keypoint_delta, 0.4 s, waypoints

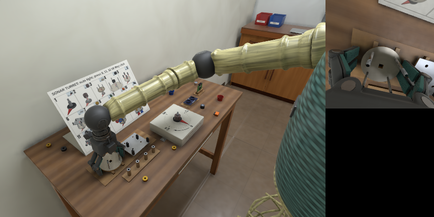R -218 632 491, 0 100 0, 62 0 79, 105. Base. Camera 648, 0 59 81, 100 0 0

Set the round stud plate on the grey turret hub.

R500500499524500533475499470 B500500500
